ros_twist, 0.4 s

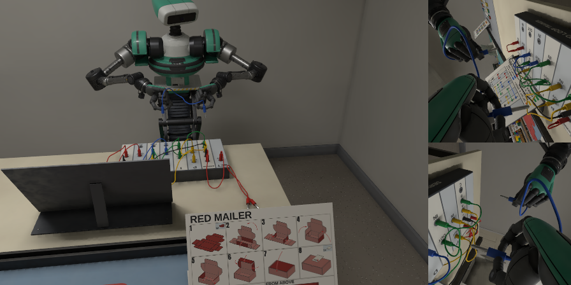R 597 -91 241, 87 9 -48, -10 99 1, 2, tips 18 34 106, 18 56 108, 6 45 63, -10 43 56, -22 42 51. L 603 95 238, 90 -7 -44, 7 100 -3, 3, tips 16 -33 107, 18 -57 108, 6 -45 63, -10 -43 56, -22 -42 51. Base. Camera 2176 -72 924, -87 12 -48, 13 99 0

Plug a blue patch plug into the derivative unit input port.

right_twist: {linear: {x: 0.022, y: 0.024, z: -0.128}, angular: {x: -0.04, y: 0.33, z: 0.10}}
right_gripper: {position: 0.000}
right_thumb: {thumb_x: 0.000, thumb_y: 0.000, thumb_z: 0.000}
right_index: {index_x: 0.000, index_y: 0.000, index_z: 0.000}
right_middle: {middle_x: 0.000, middle_y: 0.000, middle_z: 0.000}
right_ring: {ring_x: 0.000, ring_y: 0.000, ring_z: 0.000}
right_little: {little_x: 0.000, little_y: 0.000, little_z: 0.000}
left_twist: {linear: {x: 0.022, y: -0.014, z: -0.172}, angular: {x: -0.11, y: 0.03, z: 0.10}}
left_gripper: {position: 0.000}
left_thumb: {thumb_x: 0.000, thumb_y: 0.000, thumb_z: 0.000}
left_index: {index_x: 0.001, index_y: 0.001, index_z: -0.003}
left_middle: {middle_x: 0.000, middle_y: 0.000, middle_z: 0.000}
left_ring: {ring_x: 0.000, ring_y: 0.000, ring_z: 0.000}
left_little: {little_x: 0.000, little_y: 0.000, little_z: 0.000}
cmd_vel: {linear: {x: 0.000, y: 0.000}, angular: {z: 0.000}}
